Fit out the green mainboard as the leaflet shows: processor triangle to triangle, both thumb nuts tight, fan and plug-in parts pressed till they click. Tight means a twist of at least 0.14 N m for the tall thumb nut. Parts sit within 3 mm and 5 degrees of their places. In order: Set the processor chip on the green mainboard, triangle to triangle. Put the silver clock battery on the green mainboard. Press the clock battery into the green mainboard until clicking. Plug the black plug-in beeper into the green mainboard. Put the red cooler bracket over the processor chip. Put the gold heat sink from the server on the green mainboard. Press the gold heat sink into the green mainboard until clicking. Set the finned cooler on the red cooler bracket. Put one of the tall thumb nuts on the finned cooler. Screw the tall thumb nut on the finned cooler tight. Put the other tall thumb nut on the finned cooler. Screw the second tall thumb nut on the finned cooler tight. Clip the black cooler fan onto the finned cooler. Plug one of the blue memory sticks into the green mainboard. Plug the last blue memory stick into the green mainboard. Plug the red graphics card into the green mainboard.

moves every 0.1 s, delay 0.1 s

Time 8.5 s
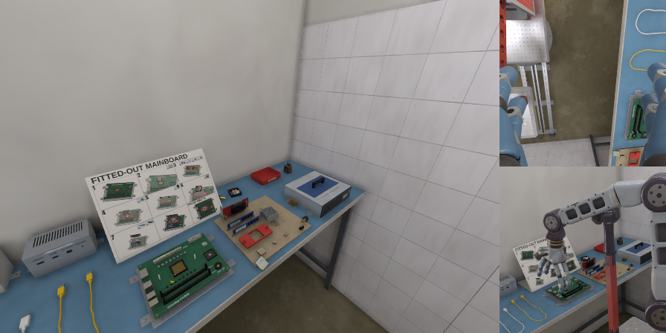C526 R444558237483599501436488576126t518426647i518574647m482574647r482426647e540472203 E551526

hold
R500493500
R500482500
R500467500
R500456501
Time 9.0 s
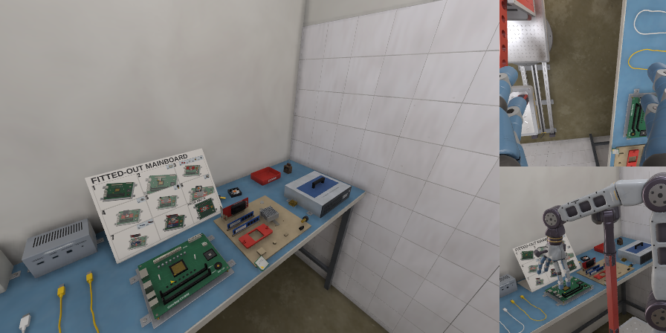C526 R444551237483599501436488576126t518426647i518574647m482574647r482426647e542472203 E551526

R504449508500502500500
R508446520500506500500
R516453534500510500500
R522464546500514500500
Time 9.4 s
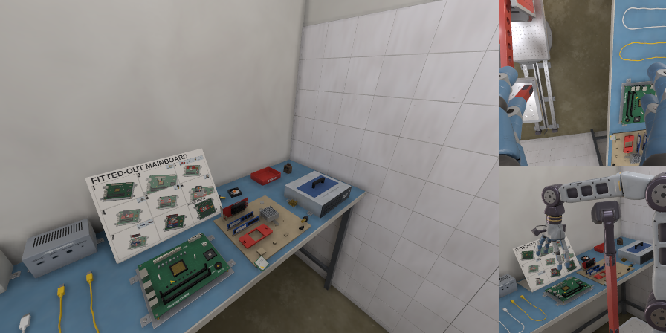C526 R447530244483598502442488580126t518426647i518574647m482574647r482426647e543472202 E551526

R528479552500516499500
R532491554500517499500
R536499553500517499500
R541501552501518500500
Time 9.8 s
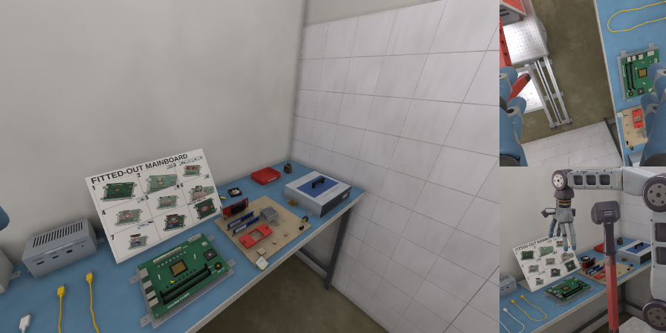C526 R459525266484599505461489592126t518426647i518574647m482574647r482426647e543472203 E551526

R544501549501518500500
R547501546501518499500
R549501543501518499500
R552501540501518499500
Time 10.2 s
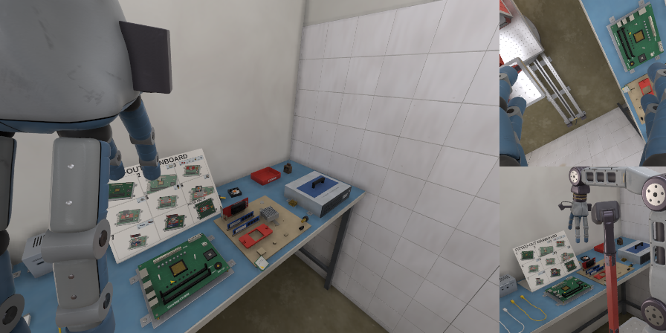C526 R477525285485599509485489598126t518426647i518574647m482574647r482426647e544472203 E551526

R555501537501518499500
R557501534500518499500
R560501531500519499500
R562501527501519499500
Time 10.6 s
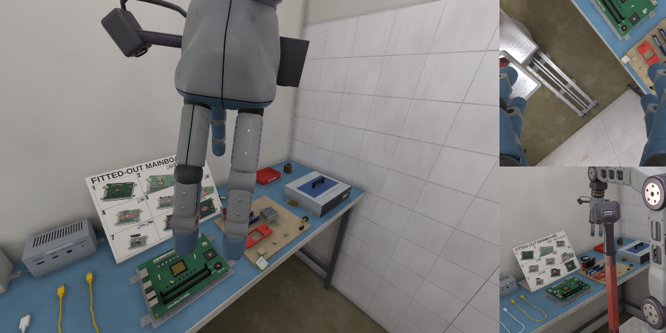C526 R500525299488599512510489599126t518426647i518574647m482574647r482426647e544472204 E551526

R563502523501519499500
R563502518501518500500
R563506515501520500500
R564509512502523500500
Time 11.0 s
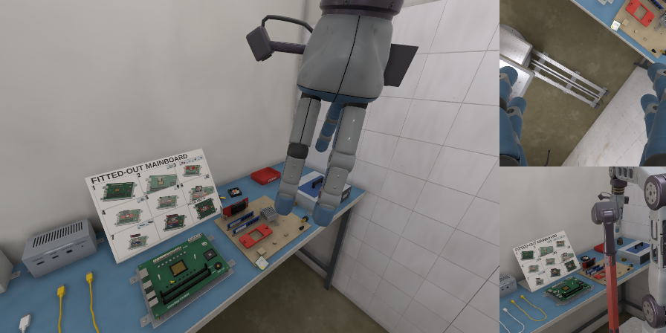C526 R525525307491598515535489593126t518426647i518574647m482574647r482426647e545472203 E551526

R564514510503526500500
R563518507504527501500
R561521504505528501500
R560523501506530501500
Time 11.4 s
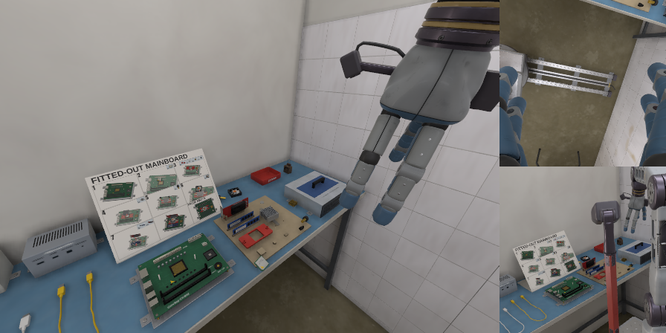C526 R551532311495597522566486574126t518426647i518574647m482574647r482426647e545472202 E551526

R558524497507530501500
R556525495507529501500
R553526493507529501500
R552527492507529501500
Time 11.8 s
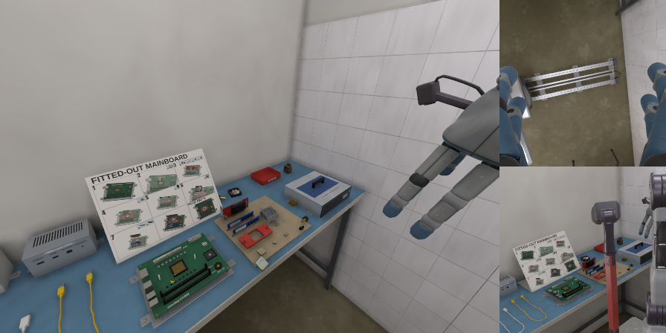C526 R574541309504595531590483540126t518426647i518574647m482574647r482426647e545472199 E551526

R552527488508529502500
R553527486508530502500
R552527483508530501500
R551527481509529501500
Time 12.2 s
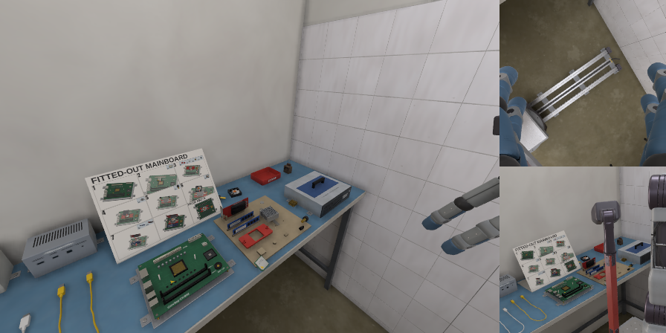C526 R595551305514592537599485499126t518426647i518574647m482574647r482426647e544472199 E551526

R550527477509528501500
R549526475509528501500
R549526471509529501500
R550526467509529500500
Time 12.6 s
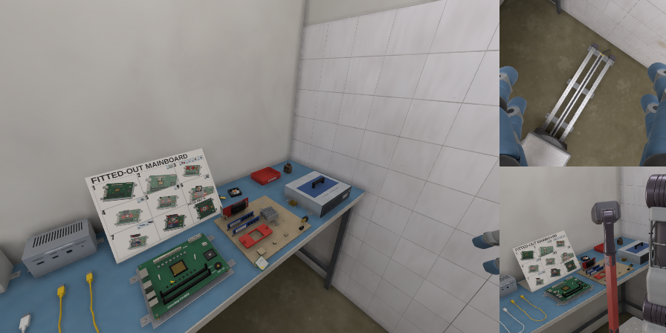C526 R616561295527587540591490460126t518426647i518574647m482574647r482426647e544472199 E551526

R550525463508528500500
R547522460508526500500
R544519457507525500500
R542516453506524499500
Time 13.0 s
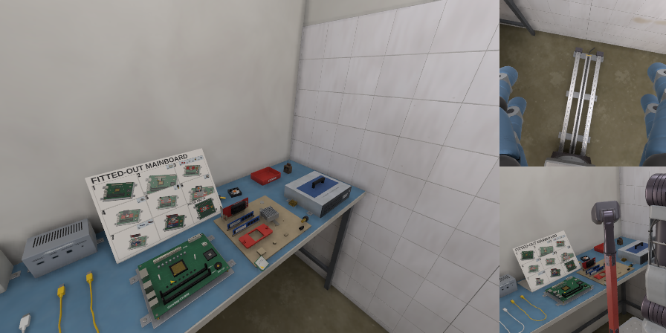C526 R635569279540584537571497430126t518426647i518574647m482574647r482426647e546472202 E551526

R538512454504521499500
R532509456503518499500
R523505465501513499500
R515503474500509499500
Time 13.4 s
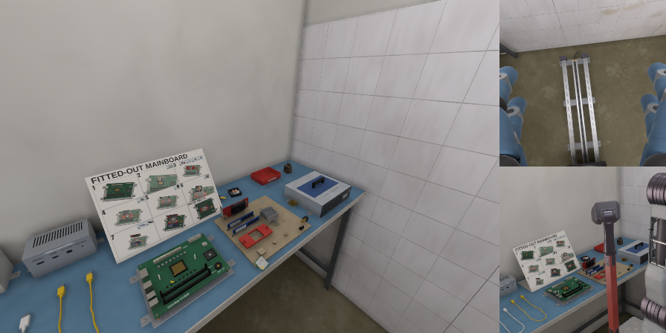C526 R649573262549582530552501414126t518426647i518574647m482574647r482426647e548472202 E551526

R508501485
hold
R501501498
R500501500500501500500
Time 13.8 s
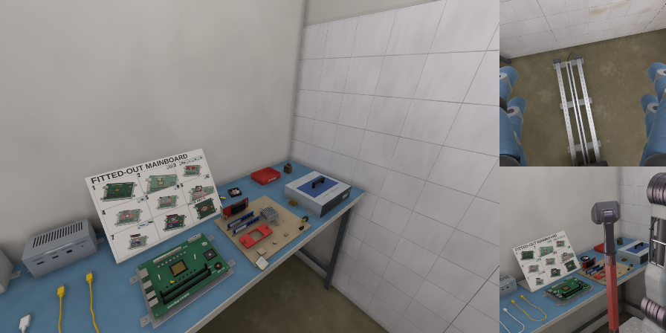C526 R651573258551581528548500412126t518426647i518574647m482574647r482426647e548472202 E551526

hold
hold
E498501
E483505
E456512
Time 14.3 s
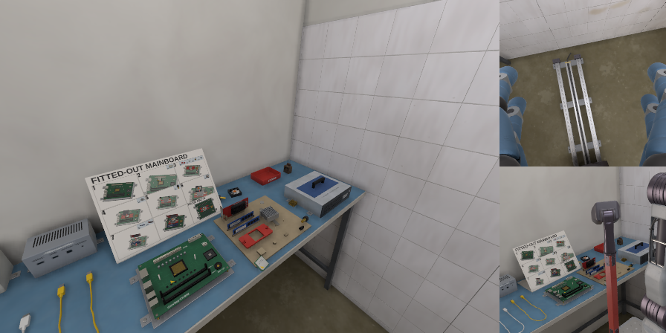C526 R651573258551581528548500412126t518426647i518574647m482574647r482426647e548472203 E551526

E421521
E388529
E362536
E346540
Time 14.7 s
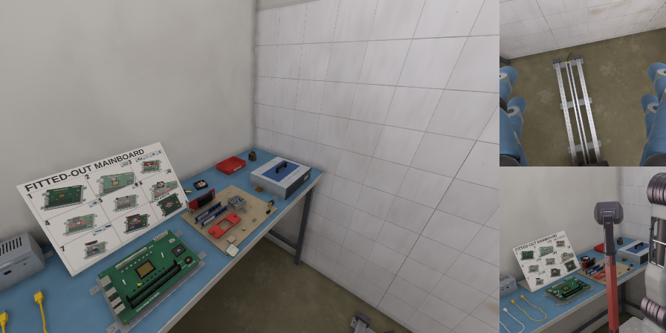C529 R637574288545581537563500422126t518426647i518574647m482574647r482426647e547472213 E533531

E342542
E349540
E369535
E398527
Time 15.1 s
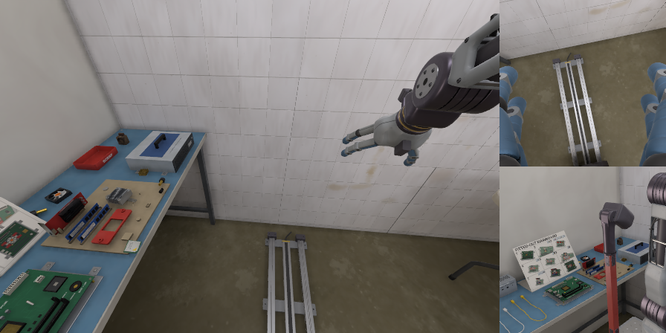C537 R581569357516581556596500473126t518426647i518574647m482574647r482426647e549468244 E497541

E434517
hold
hold
hold
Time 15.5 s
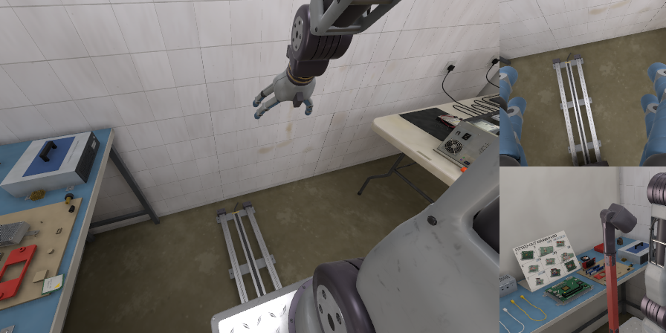C545 R524570380491581557599500515126t518426647i518574647m482574647r482426647e541469264 E480545

hold
hold
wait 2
B500500503
B500500508
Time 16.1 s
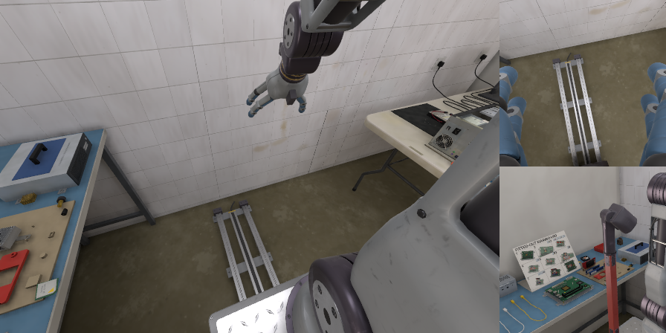C545 R519570381489581557598500518126t518426647i518574647m482574647r482426647e540469266 E480545

B500500515
B500500523
B500500530
B500500538
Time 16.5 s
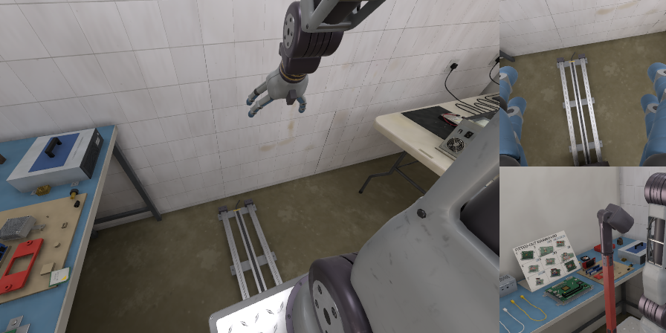C545 R512569382489581557598500519126t518426647i518574647m482574647r482426647e535468267 E480545

B500500544
B500500551
B500500556
B500500562
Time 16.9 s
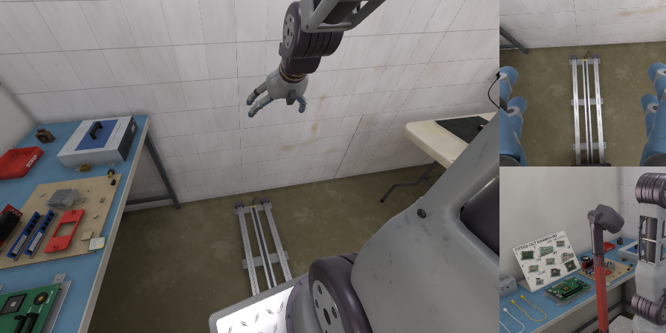C545 R510573378488581557598500521126t518426647i518574647m482574647r482426647e534471263 E480545

B500500568
B500500573
B500500577
B500500580
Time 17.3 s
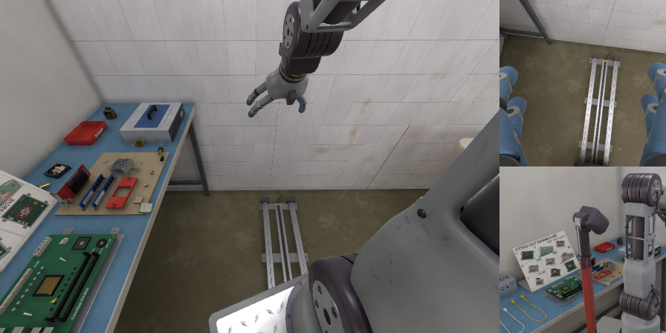C545 R508569379487581556597500523126t518426647i518574647m482574647r482426647e535467265 E480545

B500500584
B500500587
B500500589
B500500591
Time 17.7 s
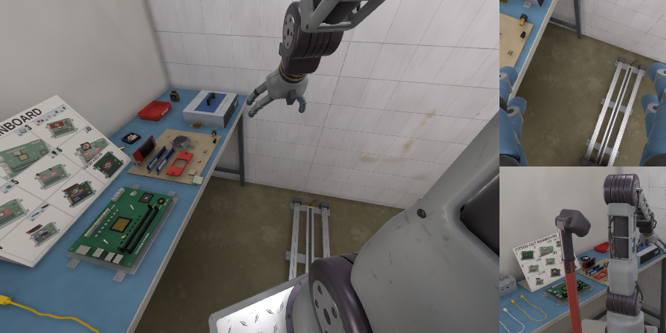C545 R507568378486581556597500523126t518426647i518574647m482574647r482426647e534466264 E480545

B500500592
B500500592
B500500591
B500500591
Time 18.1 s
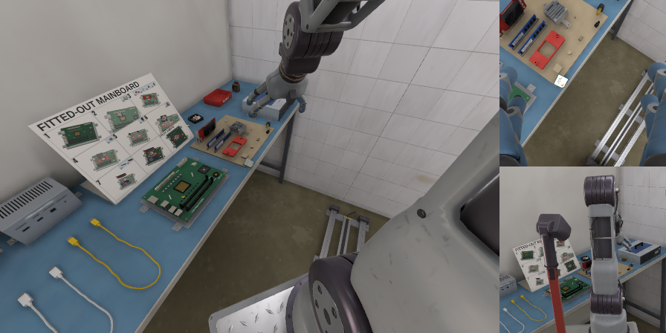C545 R508569379487581557598500522126t518426647i518574647m482574647r482426647e534467265 E480545

B500500590
B500500588
B500500584
B500500581
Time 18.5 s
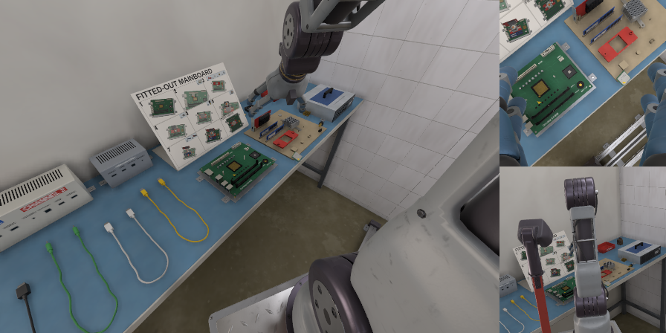C545 R510565375487581556597500523126t518426647i518574647m482574647r482426647e537464261 E480545

B500500578
B500500574
B500500569
B500500563
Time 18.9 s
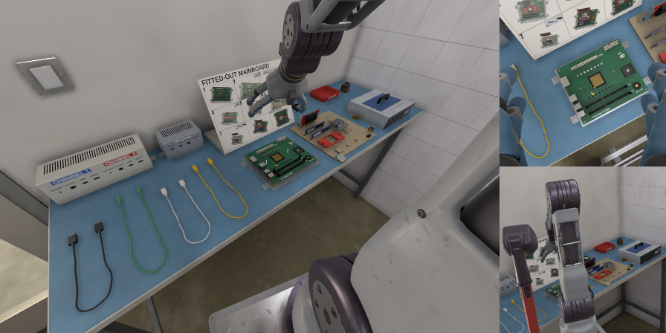C544 R510567380488581557598500520126t518426647i518574647m482574647r482426647e534465265 E480545

B500500558
B500500552
B500500545
B500500538
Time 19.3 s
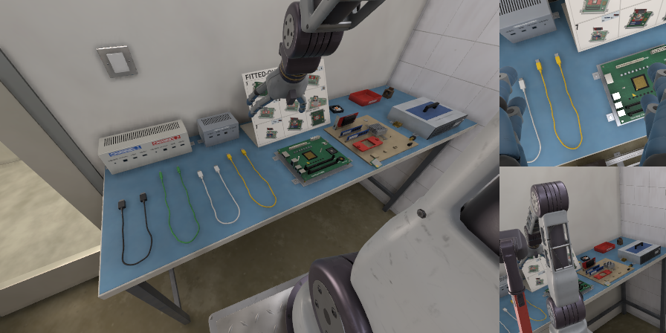C545 R511570378488581557598500521126t518426647i518574647m482574647r482426647e535468264 E480545

B500500532
B500500525
B500500517
B500500510
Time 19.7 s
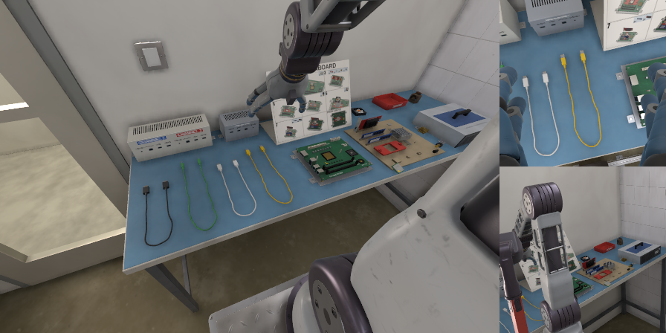C545 R517569379490581557598500518126t518426647i518574647m482574647r482426647e538468264 E480545

B500499504
B500493500
B500485499
B500476500
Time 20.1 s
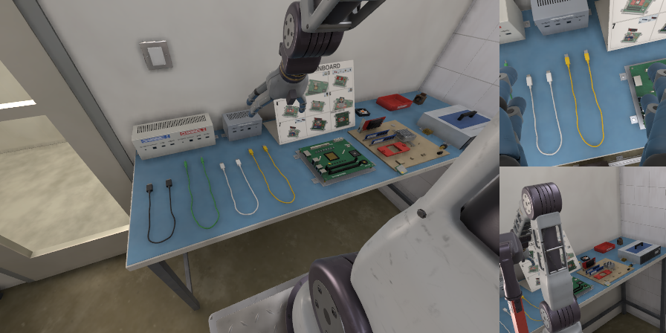C545 R521569381490581557599500517126t518426647i518574647m482574647r482426647e541468265 E480545

B500468500
B500459500
B499451500
B499445500
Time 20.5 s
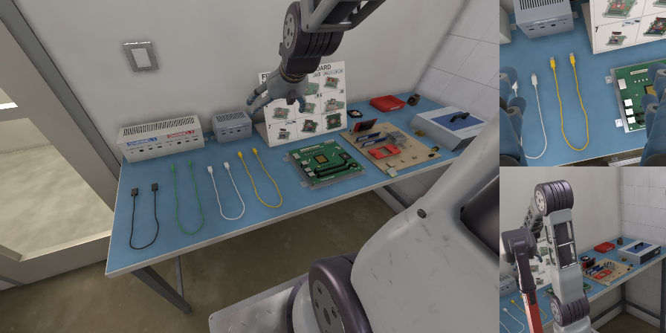C545 R523570383490581557599500517126t518426647i518574647m482574647r482426647e543469267 E480545

B500439500
B500434500
B500430500
B500427499
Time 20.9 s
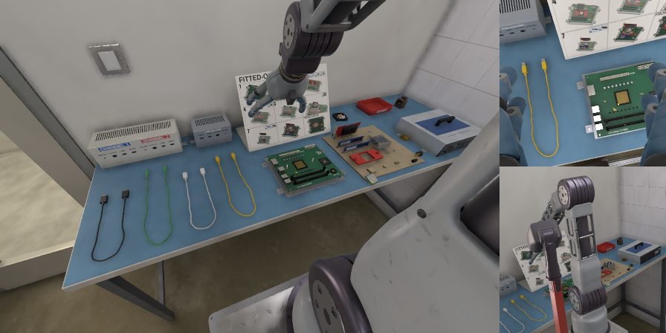C545 R521570383491581557599500516126t518426647i518574647m482574647r482426647e540469267 E480545

B500425499
B499423500
B499423500
B500423500
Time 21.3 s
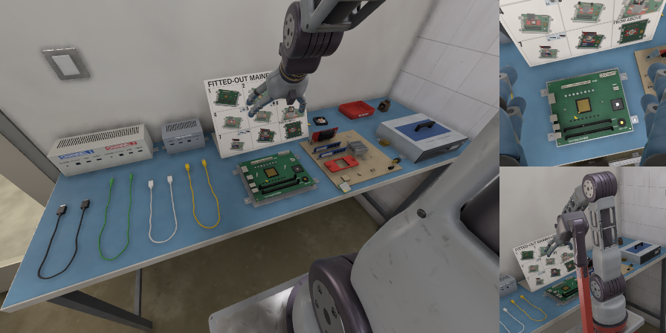C545 R525566384490581557599500517126t518426647i518574647m482574647r482426647e545465269 E480545

B500425500
B500428500
B500432500
B500437499
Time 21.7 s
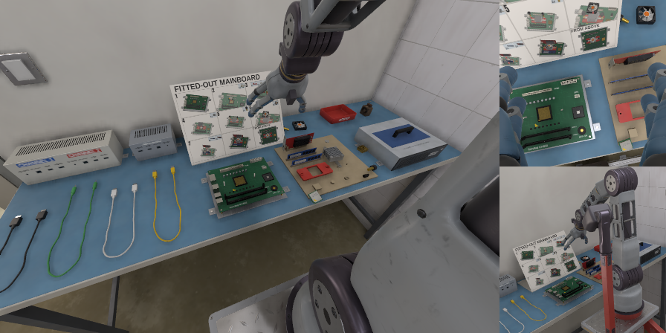C545 R524567384490581557598500518126t518426647i518574647m482574647r482426647e545466268 E480545

B499442499
B500449500
B500456500
B500464500
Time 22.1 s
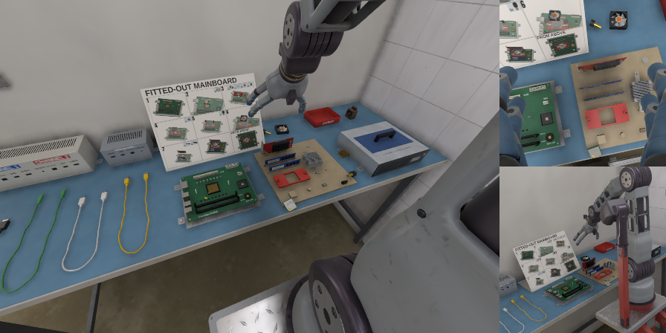C545 R523568382490581557598500517126t518426647i518574647m482574647r482426647e543466266 E480545

B500472500
B500480500
B500489500
hold
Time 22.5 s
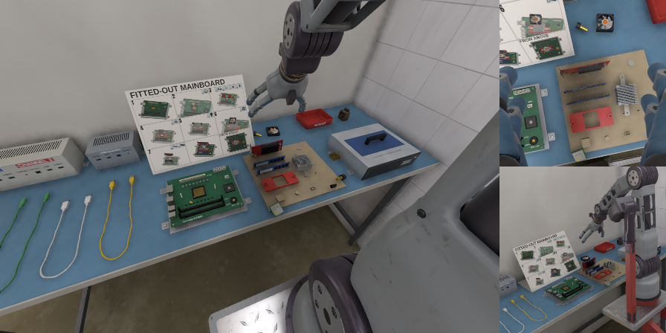C545 R516569382491581557599500516126t518426647i518574647m482574647r482426647e535467266 E480545

hold
hold
hold
hold
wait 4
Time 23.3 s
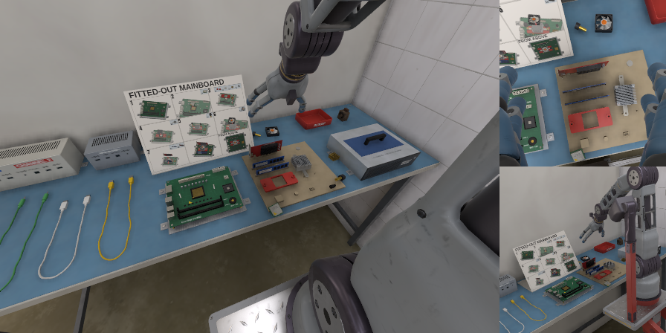C545 R515569382491581557599500516126t518426647i518574647m482574647r482426647e534467266 E480545

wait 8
Re500504497
R500499500
Re500508494
Re500509494
R500501500e500511494
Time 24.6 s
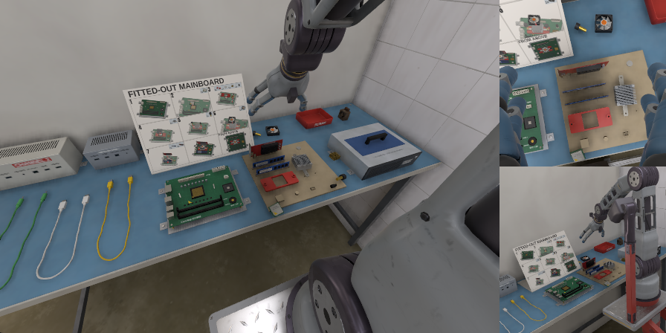C545 R516567381491581557599500516126t518426647i518574647m482574647r482426647e534469264 E480545

Re500511493
Re500512493
Re500514493
Re500514492
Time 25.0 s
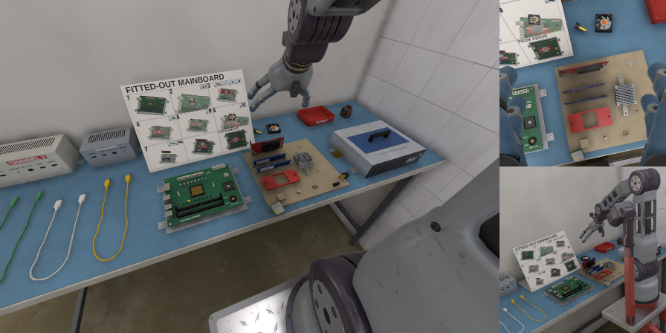C545 R520562379489581557598500518126t518426647i518574647m482574647r482426647e541468259 E480545

Re500516492
Re500517492
Re500519492
Re500519492
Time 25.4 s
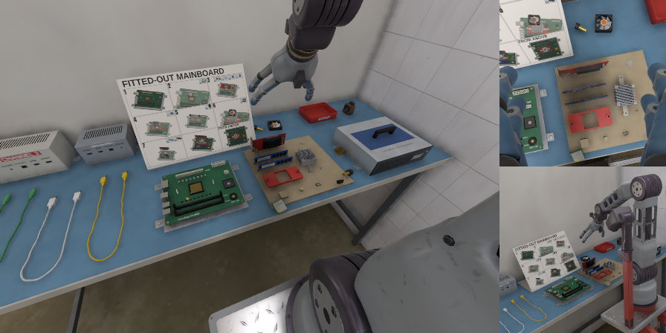C545 R522558378489581557598500518126t518426647i518574647m482574647r482426647e544471255 E480545

Re500521492
Re500522492
Re500523492
Re500523493
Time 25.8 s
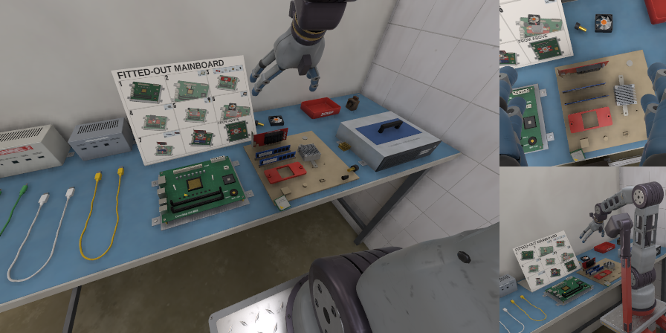C545 R519547373490581557598500517126t518426647i518574647m482574647r482426647e539469247 E480545

Re500523494
Re500523494
Re500524495
Re500524495
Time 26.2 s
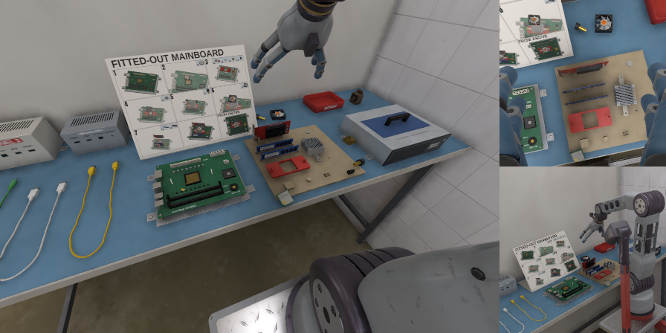C546 R525543370489581557598500519126t518426647i518574647m482574647r482426647e548474242 E480545

R500500499e500524496
Re500523497
Re500523498
Re500523499
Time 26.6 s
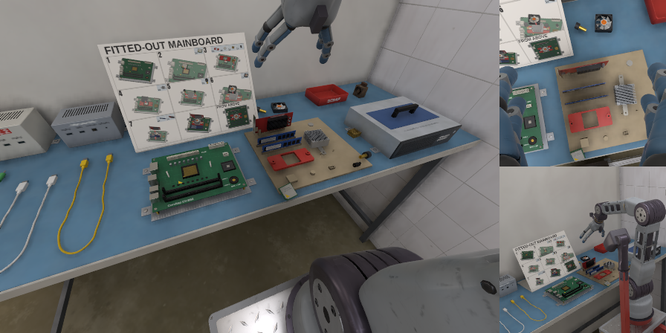C545 R521533372490581557598500517126t518426647i518574647m482574647r482426647e541474242 E480545

Re500523499
Re500523500
Re500523500
Re500523501
